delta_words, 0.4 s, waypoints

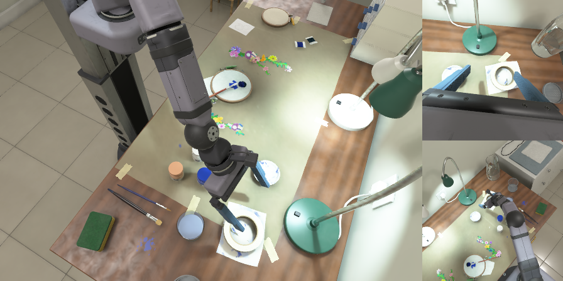R 131 673 173, 50 80 -33, -55 0 -83, 128. Camera 773, 3 88 47, 100 -3 0

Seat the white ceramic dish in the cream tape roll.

R right 39 down 2 away 132 tipnear 2 ccw 10 tipright 3
